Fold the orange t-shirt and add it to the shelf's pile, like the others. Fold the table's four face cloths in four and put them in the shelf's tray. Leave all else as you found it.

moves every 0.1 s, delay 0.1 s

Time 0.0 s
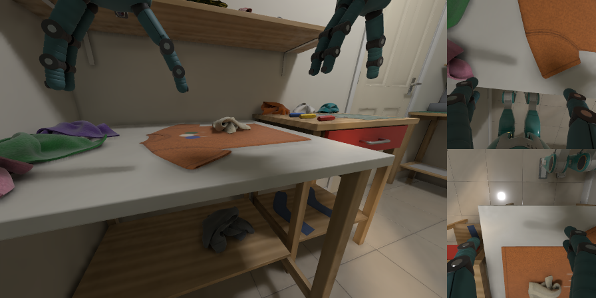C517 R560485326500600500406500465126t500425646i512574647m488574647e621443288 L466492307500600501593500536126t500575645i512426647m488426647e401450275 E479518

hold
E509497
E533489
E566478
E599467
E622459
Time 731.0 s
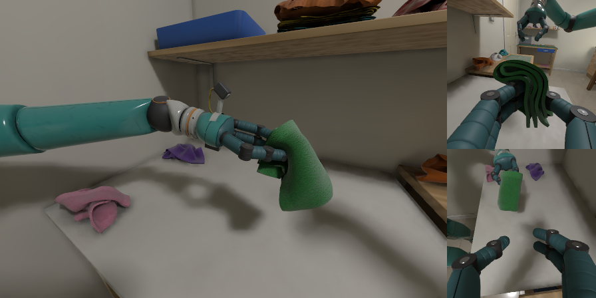C524 R579507282439568542553495585035t500473645i512525646m488526646e624486186 L524522310593517467466501406009t500532645i512505644m488506644e403512294 E526524

R518527494507498504500
R516525495507498504500
R513521497506498503500
R509516498504499502500
R504508499
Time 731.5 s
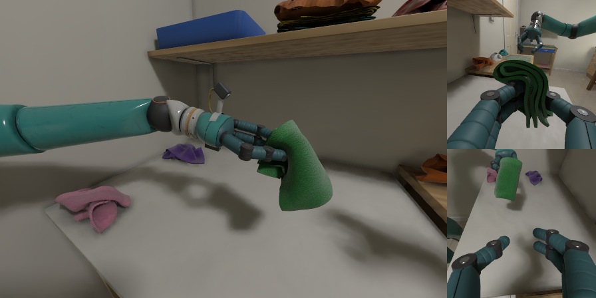C524 R586519280433558547551489585035t500473645i512525646m488526646e622496179 L524522310593517467466501406009t500532645i512505644m488506644e403512294 E526524

hold
R500500500
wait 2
L499499502501499502500
L497498504503498503500
L494496505506498505500
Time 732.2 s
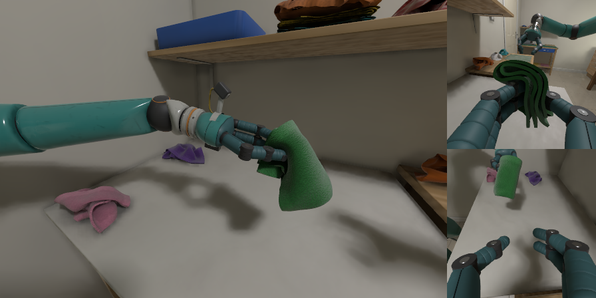C524 R587520280434558547551489585035t500473645i512525646m488526646e622496178 L523522311593519468467501405009t500532645i512505644m488506644e402510295 E526524

L493496506508497507500
L492494507509496507500
L492494508509496507500
L492493509509496508500
L492493509509496508500
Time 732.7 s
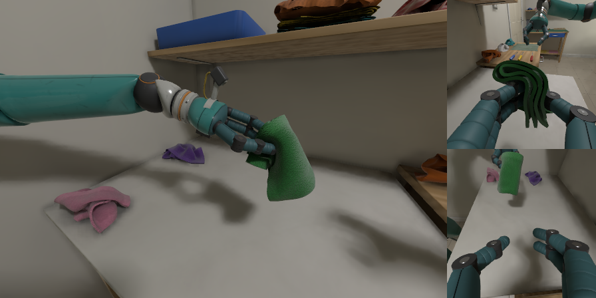C524 R587520280434558547551489585035t500473645i512525646m488526646e622496178 L519519315591535478473512405009t500532645i512505644m488506644e397497299 E526524

L492492508509496508500
L492492508510496508500
L492492507510496508500
L493492508509496508500
L493492508509496508500
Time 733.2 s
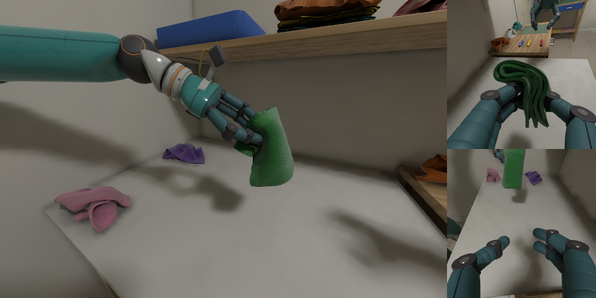C524 R587520280434558547551489585035t500473645i512525646m488526646e622496178 L515515319586551493477526406009t500531645i512505644m488505644e393481301 E526524

L493491507509496508500e498474503
L493491507510496508500
L493491508510496508500
L493490508510496508500
L493490508510496507500
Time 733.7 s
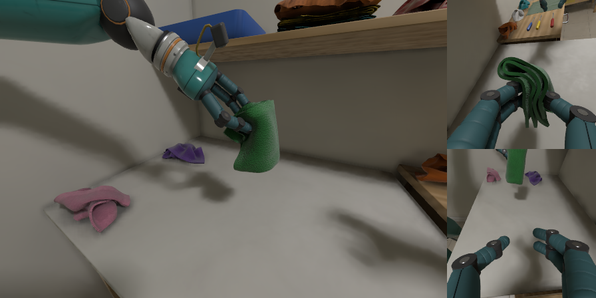C524 R587520280434558547551489585035t500473645i512525646m488526646e622496178 L511510324577563510480540410009t500531645i512505644m488505644e393470302 E526524

L493489509510496507500
L493488509510496507500
L493486509510495506500
L493485509511495506500
L493485510511495506500
